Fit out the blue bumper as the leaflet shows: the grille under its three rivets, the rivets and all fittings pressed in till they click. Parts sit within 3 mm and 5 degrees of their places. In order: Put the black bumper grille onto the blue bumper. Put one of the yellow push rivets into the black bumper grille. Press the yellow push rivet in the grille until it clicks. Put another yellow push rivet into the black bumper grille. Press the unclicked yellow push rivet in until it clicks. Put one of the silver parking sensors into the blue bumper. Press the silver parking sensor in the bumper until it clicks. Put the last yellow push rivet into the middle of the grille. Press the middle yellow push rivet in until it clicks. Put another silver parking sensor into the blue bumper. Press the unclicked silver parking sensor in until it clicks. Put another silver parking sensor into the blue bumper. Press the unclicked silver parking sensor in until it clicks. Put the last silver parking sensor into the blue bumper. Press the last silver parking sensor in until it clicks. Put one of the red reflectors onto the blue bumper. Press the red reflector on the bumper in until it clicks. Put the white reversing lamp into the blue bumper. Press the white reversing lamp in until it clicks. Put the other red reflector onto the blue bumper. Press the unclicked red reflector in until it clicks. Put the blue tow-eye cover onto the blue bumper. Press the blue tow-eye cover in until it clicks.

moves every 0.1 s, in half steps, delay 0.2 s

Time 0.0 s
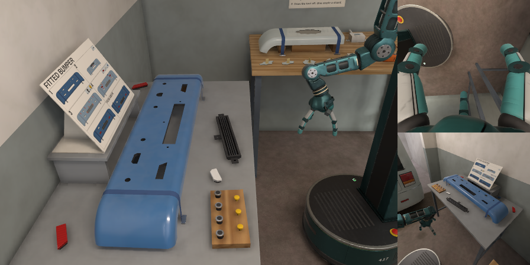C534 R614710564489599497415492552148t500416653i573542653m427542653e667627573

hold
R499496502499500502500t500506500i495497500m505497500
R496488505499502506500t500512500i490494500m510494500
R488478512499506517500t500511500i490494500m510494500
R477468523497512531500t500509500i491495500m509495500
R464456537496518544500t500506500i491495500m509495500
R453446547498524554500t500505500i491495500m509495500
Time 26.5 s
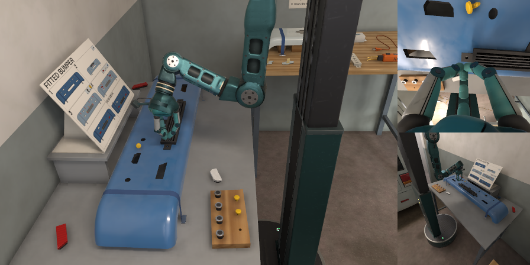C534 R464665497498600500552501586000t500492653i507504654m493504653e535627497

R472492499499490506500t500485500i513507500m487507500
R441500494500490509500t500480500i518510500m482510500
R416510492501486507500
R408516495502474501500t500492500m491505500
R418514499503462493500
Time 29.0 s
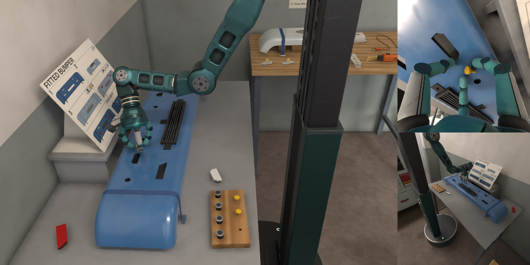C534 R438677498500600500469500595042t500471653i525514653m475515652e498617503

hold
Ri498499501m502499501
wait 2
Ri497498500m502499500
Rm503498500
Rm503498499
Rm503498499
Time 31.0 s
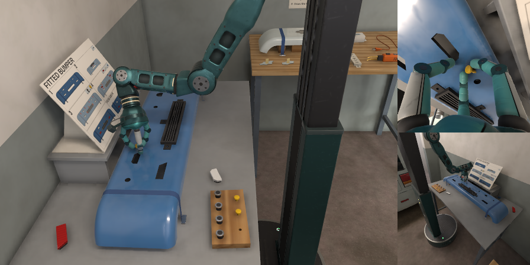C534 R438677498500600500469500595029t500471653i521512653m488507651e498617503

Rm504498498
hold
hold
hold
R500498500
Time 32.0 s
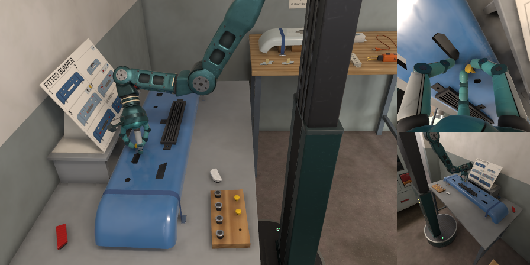C534 R438676498500600500469500595027t500471653i522512654m490506650e498617503

Ri498499500m504498498
Ri497498500
hold
Ri496498499m502499499
Rm501500499
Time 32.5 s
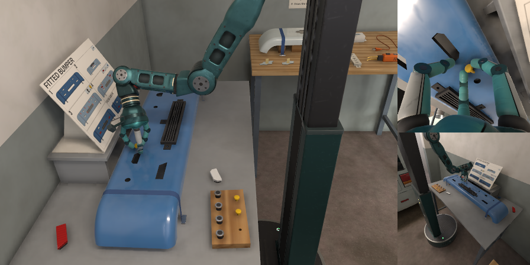C534 R438676498500600500469500595026t500471653i522513654m492505650e498617503

hold
hold
hold
hold
hold
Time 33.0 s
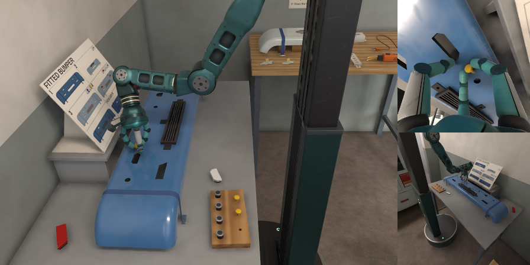C534 R438676498500600500469500595026t500471653i521512654m491505650e498617503

R500490500499500502500
R500482500499502506500
R504484500501504518500
R506486501502508529500
R511484500500512544500
R511480500498516556500
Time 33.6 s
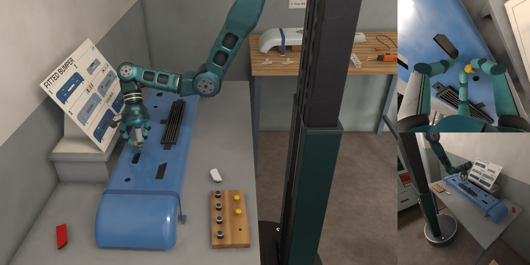C534 R438673498490600500471497596026t500471653i521512654m491505650e502619503

R513478499495518561500
R513478499492518562500
R511478500490518563500
R509480500490516563500
R509484500490512557500
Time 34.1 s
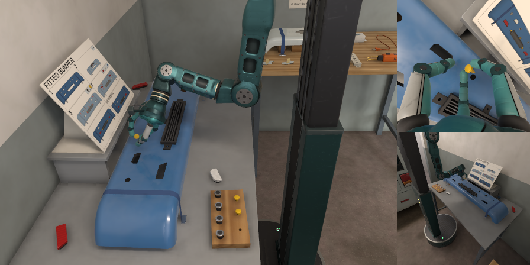C534 R440667498441581501490492599026t500471653i521512654m491505650e532627498

R512486499486512546500
R531488498468514528500
R551492498448514508500
R555496498437508499500
R553498499434504495500
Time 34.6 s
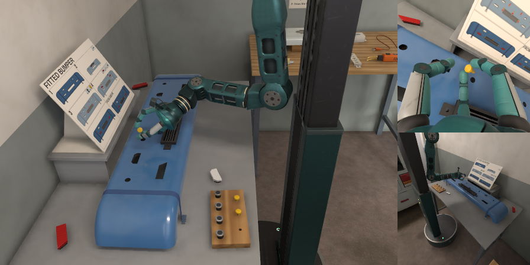C534 R445662498415552497505513599026t500471653i521512654m491505650e553626490

R550500500435504494500
R550506500437504494500
R546510500441502494500
R538512499449498493500
R529518499459496495500
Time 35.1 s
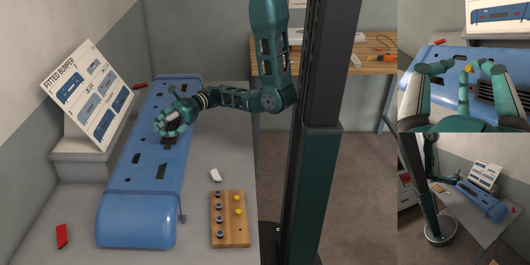C534 R459661497417547471512566574026t500471653i521512654m491505650e553625481

R520524500471498496500
R509524500485498495500
R503518499495498498500
R501510498
hold
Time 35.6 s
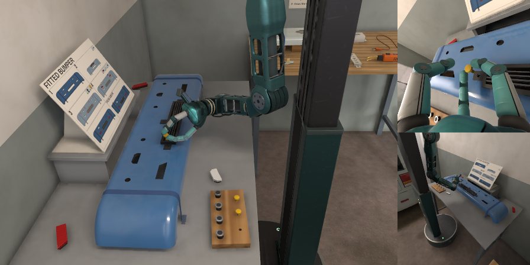C534 R465666497419540457514584552026t500471653i521512654m491505650e547626483

R500502500
hold
hold
R499508502
R499518502
R499518502
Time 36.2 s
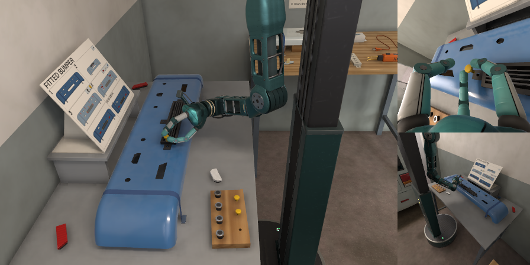C534 R465667497419540457514584553026t500471653i521512654m491505650e547626484

R499514502
R500510500
R500506500
R500506500
R501508498501500498500
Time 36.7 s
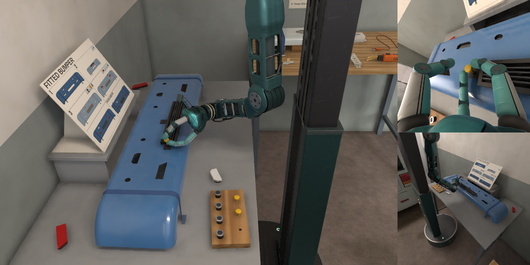C534 R465671497419540457514584552026t500471653i521512654m491505650e545626486

R501506498504502495500
R500504500508502491500
R498502499513502486500
R496502498516504483500
R499502497516504483500
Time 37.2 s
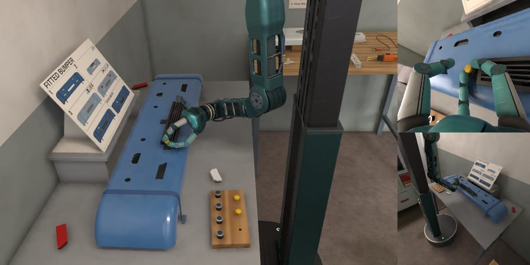C534 R465673497421546460519581556026t500471653i521512654m491505650e546626485

R498502499515504485500
R498504499513504486500
R498504499511504490500
R500502500507502494500
hold
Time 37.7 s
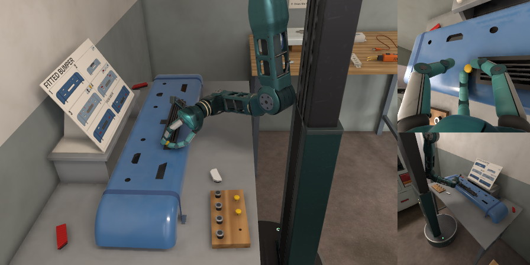C534 R465674497428563470532568566026t500471653i521512654m491505649e552625480

hold
Ri498499499
Ri499500500m501500500
Ri501500500m499500500
Rt500498500i501501500m499501500
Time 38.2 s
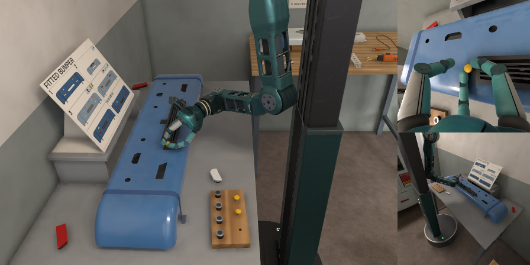C534 R465674497429564472533566567026t500471653i521512654m491505649e553625480

Rt500497500i502501500m498501500
Rt500497500i502501500m497502500
Rt500495500i505503499m493504501
Rt500498500m487507502
Rt500501500i503502499m488507503
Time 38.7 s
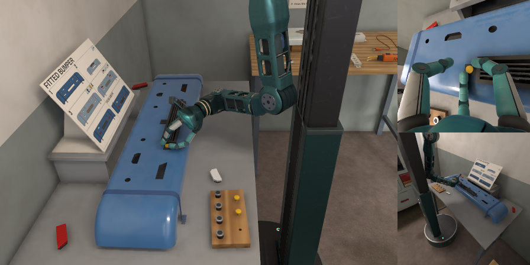C534 R465674497429564472533566567032t500468653i524514655m489507649e553625480

Rt500503500i501500499m487508503
Rt500504500m486508503
Rm485509503
Rt500501500i499500500m484509504
R503504497m484510504
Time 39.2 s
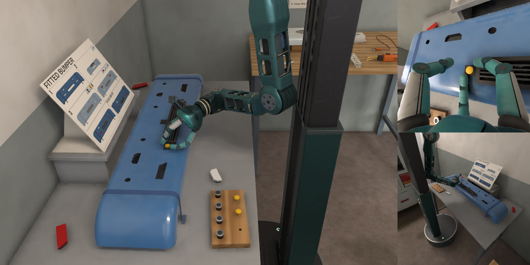C534 R464674497428564472533566567039t500469653i527516653m481511650e553625480

R503504497m483510504
R503502497m483510503
R503498497m483510503
R505492498m484509502
R505486498
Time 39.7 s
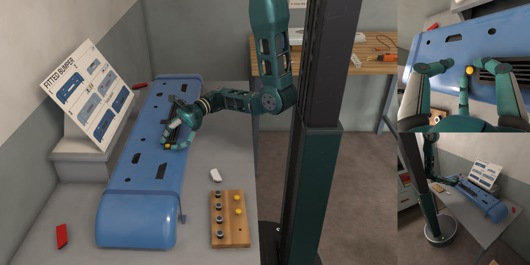C534 R464673497429564472533566567043t500470653i526515653m475515652e553624480

R503480499
R499474502503500499500m495503501
R484472517519500495500m507496500
R469474532536498492500m511494499
R455474544550498491500m511494499
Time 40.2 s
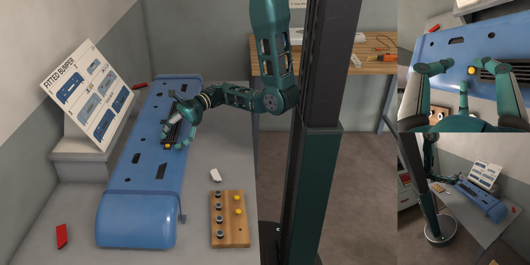C534 R465668498429566474534564569054t500470653i526515653m461522654e554624478

R447478547555500489500m506496499
R454486526543504491500m503498499
R469494497524508489500
R489502480504510480500
R501506477490510472500
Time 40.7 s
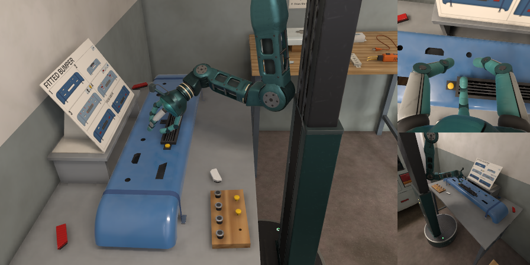C534 R453663507436577504539528588045t500470653i526515653m473515653e553625486

R507508479487512466500
R508510482486512461500
R509512484489510460500
R507512488491510461500
R507512490494508465500
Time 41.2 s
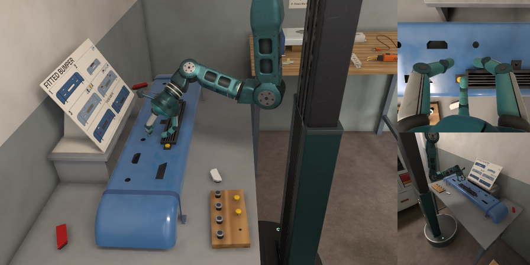C534 R454665502462592504555519582044t500470653i526515653m474515653e549627492

R503512493497506472500
R502514496499504482500
R501514498500502491500
hold
R500502500
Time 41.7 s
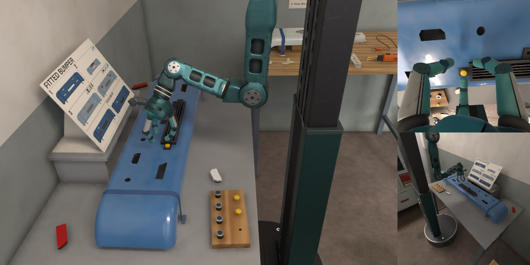C534 R456669500487599503563506578044t500470653i526515653m474515653e538627496

hold
hold
R500508500
R501516498498498499500
R501518498
R500514500
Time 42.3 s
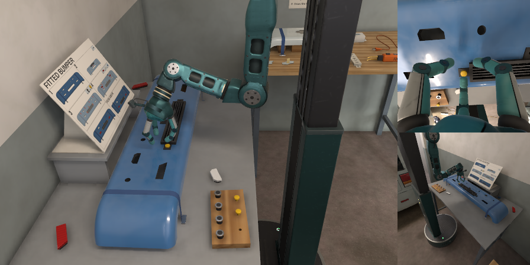C534 R456670500487599503563506578044t500470653i526515653m474515653e537627496

R500512500
R500510500
R500514500
R499520502
R497524501
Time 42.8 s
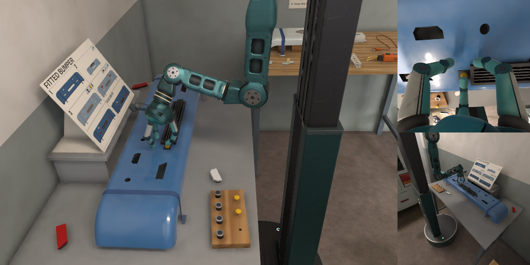C534 R457674500488599502562506578044t500470653i526515653m474515652e538627496

R496526500m498501503
Rm496502505
Rm495503506
R491522500m494504507
Rm493504507
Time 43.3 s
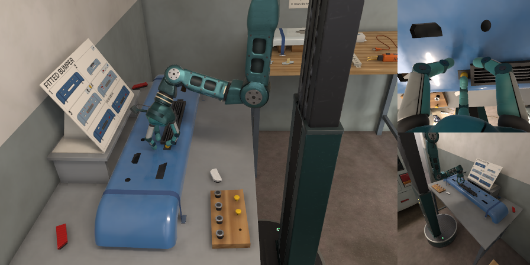C534 R458675500489599501562506578041t500470653i526515653m477513648e537627496

R491520500t500503500i497498500m495503506
R491512500t500505500i496498500m499501504
R494498499t500504500
R500474485499498506500m501500503
R514454463499496508500t500503499i496498498m502499500
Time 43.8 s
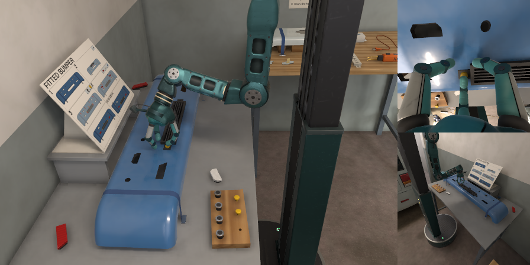C534 R457675500489599501562506578038t500472653i524514653m477513650e537627496

R535454430498488510500t500500499i500500499m502499500
R550470402497480512500t500499500
R556488391494474508500i501501501
R555502389493468506500
R556514391494462504500
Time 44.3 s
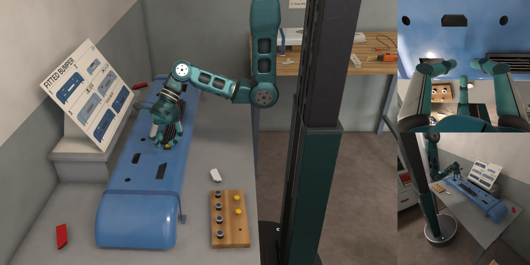C534 R463666486482598499555511583034t500475652i522513652m478513653e547627495

R561522396496458500500
R571528402495458498500
R580532411496462494500
R593536423500470491500
R600538435504478486500
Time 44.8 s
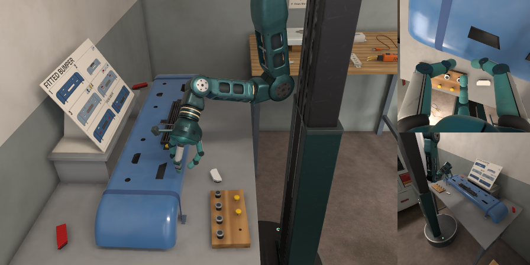C534 R481670457482598489523515596035t500474652i522513653m478513653e556625503

R603540449507486484500
R600542461509492484500
R588546473509496489500
R572546481510498491500
R549546487509500493500
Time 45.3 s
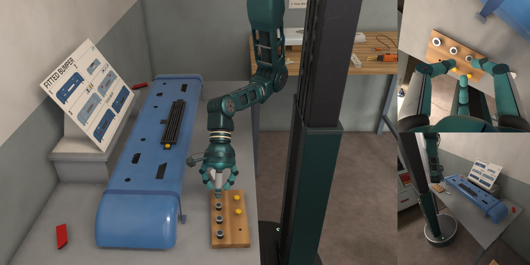C534 R508680441495600493506507600035t500474652i522513653m478513653e553624515

R530546491
R514536497502500496500
R504522500501500498500
R500510500
hold
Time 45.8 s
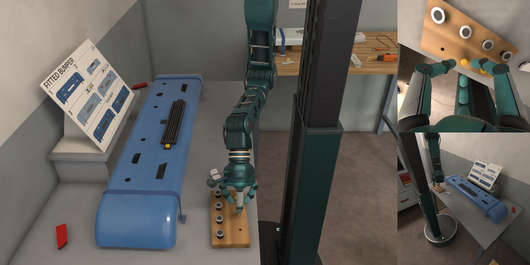C534 R521692439500600500505500600035t500474652i522513653m478513653e547624517

hold
hold
hold
R498516499t500505500i495497500m505497500
R498530499
R500530500t500505500i495497500m505497500
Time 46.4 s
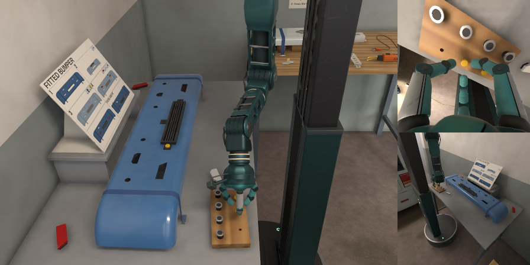C534 R521694439500600500505500600035t500474652i522513653m478513653e547625517

R499522502t500505500i495497500m505497500
R500512500t500505500i495497500m505497500
R500504500t500505500i495497500m505497500
Rt500505500i495497499m506497499
Rt500501500i498499499m503498499
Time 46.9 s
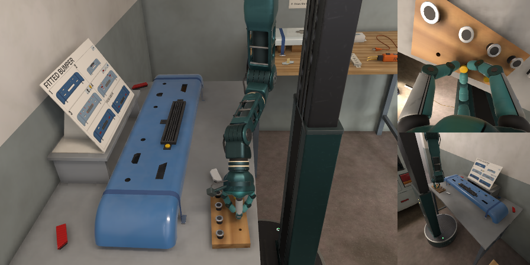C534 R520700439500600500505500600017t500483652i514508653m486508653e546625515

Rt500505497i492495495m509495495
Rt500510494i486492491m514492491
Rt500513493i483490490m517490489
hold
R500498500
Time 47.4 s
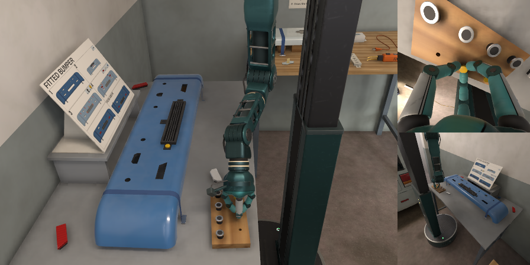C534 R520700439500600500505500600013t500484652i512507652m488507652e546625515

R500486500
R497470501
R478454510
R457440523
R436436537
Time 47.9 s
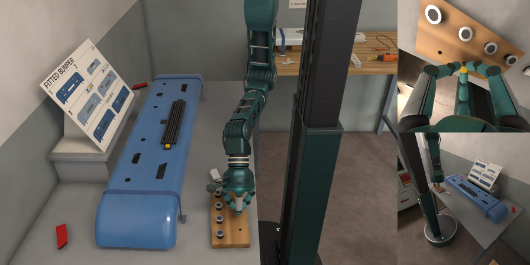C534 R520695439500600500505500600012t500485652i512507652m488507652e547625516

R423438551
R419442565502504501500
R421446575502510501500
R428452584502516501500
R437458595502520501500
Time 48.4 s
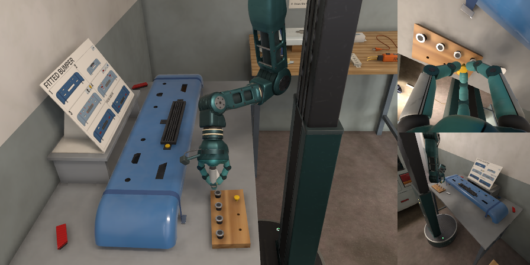C534 R501678452500600499508501600012t500485652i512507652m488507652e555625510

R445466605503526499500
R454472611503530499500
R464478617503534499500
R471482622504536500500
R475486627504538500500
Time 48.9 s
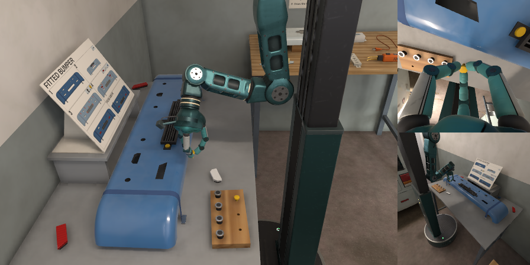C534 R485668479500600498530502595012t500485652i512507652m488507652e555626497

R478490630503540499500
R482492632503540499500
R485494633503538499500
R487496634503536499500
R486496636503536499500
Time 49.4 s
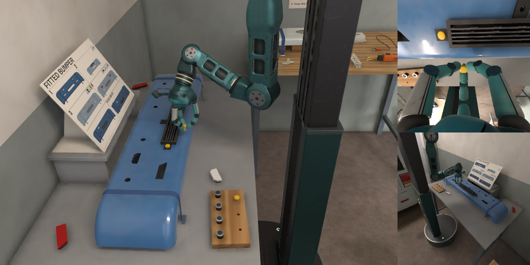C534 R479665514499600499562501578012t500485652i512507652m488507652e544627493

R487496634503534499500
R487498634503530499500
R487500634501528498500
R486500631501526498500
R487502619503520499500
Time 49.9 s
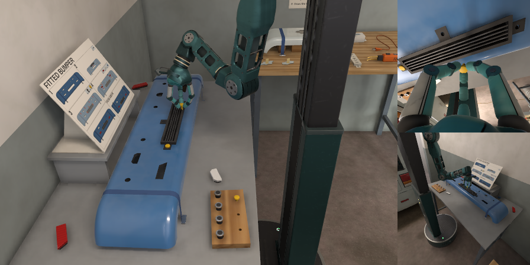C534 R475664550499600499583501556012t500485652i512507652m488507652e529626508

R489506604503516499500
R491510581502512501500i485490491m516490490
R491512560502508501500
R495516533
R498518510
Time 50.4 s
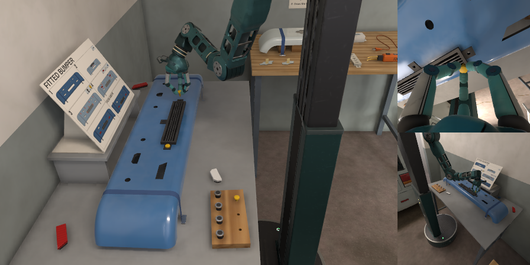C534 R471665578500600499591501542012t500485652i512507652m488507652e520619528

R500512500
hold
hold
hold
Ri485490491m515490490
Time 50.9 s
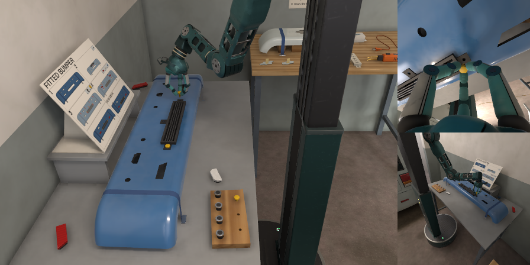C534 R471668581500600499591500541012t500485652i512507652m488507652e519617531

Ri485490491m515490490
Ri485490491m515490490
Ri485490491m515490490
Ri485490491m515490490
Ri485490491m515490490
R500502500i485490491m515490491
R499508502499502502500i485490491m515490491
R498514504498502504500i485490491m515490491
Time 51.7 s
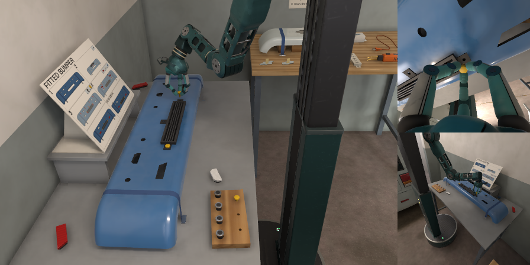C534 R471668581500600499591500541012t500485652i512507652m488507652e519618531

R499516502498500504500i485490491m515490490
R500514500i486490491m515490490
R500510500i486490491m515490490
R500508500i486490491m515490491
R500510500i486490491m515490491
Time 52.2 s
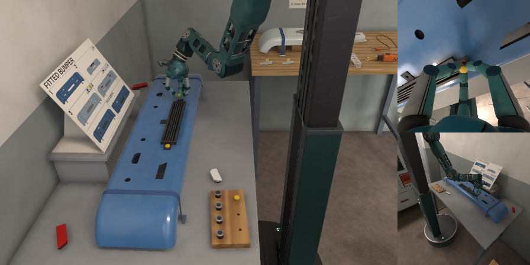C534 R470672581498600498591503541012t500485652i512507652m488507652e519618531

R500512500i486490491m515490491
R500510500i486490491m515490490
R500508500i486490491m515490490
Ri486490491m515490490
R500502500i486490491m515490491
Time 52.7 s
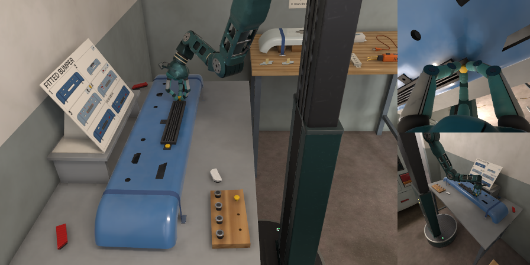C534 R471675581498600498591503541012t500485652i512507652m488507652e519618531

Ri486490491m515490491
Ri486489491m515490491
Rt500509495i489492493m511492493
Rt500503499i496497498m504497498
Rt500499500i501500500m499500500
Rt500499500i501501500
Rt500498500i501501500m499501500
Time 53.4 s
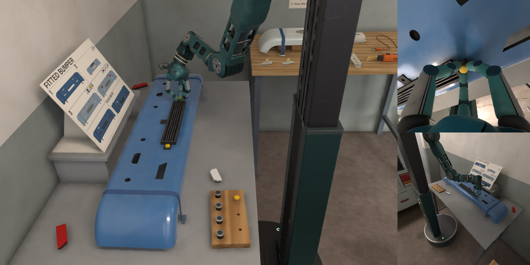C534 R471675581498600498591503541013t500484652i512507652m487507652e519618531

Rt500498500i502501500m498501500
Rt500496500i504503500m495503500
Rm495503500
Rm495503500
hold
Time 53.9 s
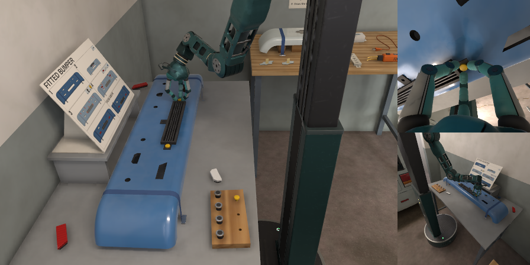C534 R471675581498600499591503541020t500481652i516509653m485509652e519618531

Rm497502500
R501498498
R501494498
R498490499m498501501
R495486502504500502500m500500501
R491488507508500508500m501499501
